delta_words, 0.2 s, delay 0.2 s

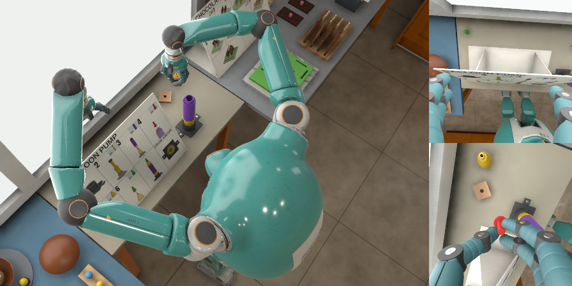R -65 1243 838, -1 100 1, 96 1 -29, 1, tips 0 -10 145, 12 10 147, -12 6 145. L -300 1090 557, 0 100 0, 60 0 80, 126, tips 0 75 145, 12 -74 147, -12 -74 147. Base. Camera 1466, 6 90 43, 100 -6 0

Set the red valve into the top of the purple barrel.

R right 45 up 52 near 57 tipaway 0t500504498i500495498m500500500 L right 0 B500500500
